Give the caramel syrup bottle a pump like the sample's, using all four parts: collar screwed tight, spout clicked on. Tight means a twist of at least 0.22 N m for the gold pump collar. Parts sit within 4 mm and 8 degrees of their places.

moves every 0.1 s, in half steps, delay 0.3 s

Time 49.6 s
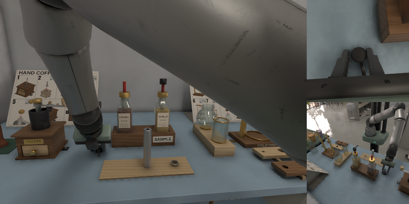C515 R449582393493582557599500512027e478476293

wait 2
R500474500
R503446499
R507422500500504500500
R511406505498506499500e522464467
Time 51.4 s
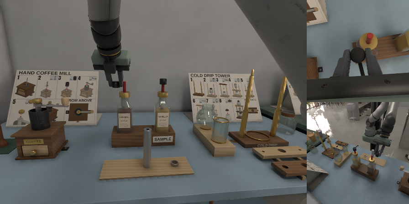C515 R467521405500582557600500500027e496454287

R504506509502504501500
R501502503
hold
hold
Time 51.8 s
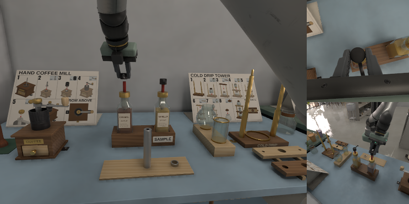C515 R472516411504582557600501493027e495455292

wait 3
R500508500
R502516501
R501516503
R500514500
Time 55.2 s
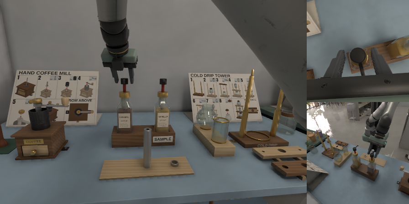C515 R472521412504582557600500492048e494456293

R501460479
R510442464
R523432451e533470450
R539440444
R549456443
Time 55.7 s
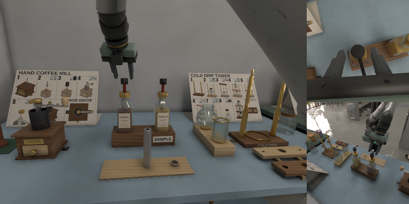C515 R472515409504582557600500492048e496454290

R543472456
R529482471
R513492487
hold
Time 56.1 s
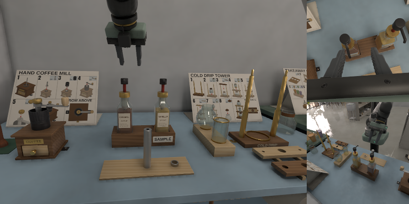C515 R481503397504582558600501493048e506446279

hold
hold
hold
hold
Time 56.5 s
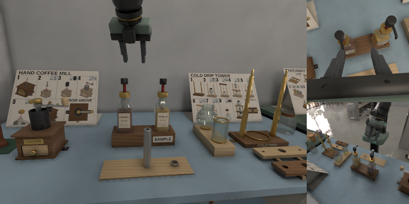C515 R483501394504582557600501492048e510444275

hold
hold
hold
hold
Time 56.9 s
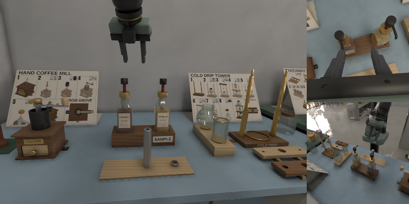C515 R483501394504582557600500492048e509444275

hold
hold
hold
hold
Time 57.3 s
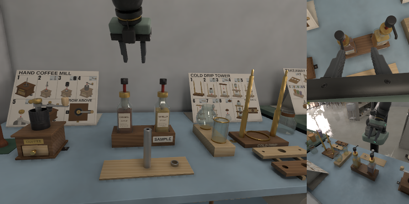C515 R483501394504582557600500492048e509444275

done
